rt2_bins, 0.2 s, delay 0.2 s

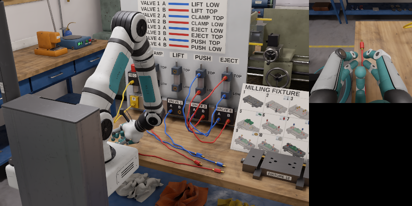R 436 167 47, 0 77 -64, 59 -52 -62, 24, tips 0 -25 147, 23 -8 147, 9 11 146, 12 -17 93, -14 -5 146. Base. Camera -719 -664 799, 81 45 -38, 47 -88 -3

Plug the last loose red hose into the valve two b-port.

0 130 147 121 128 128 130 217 128 128 128 128 128 128 128 128 128 128 128 128 128 128 128 128 128 128
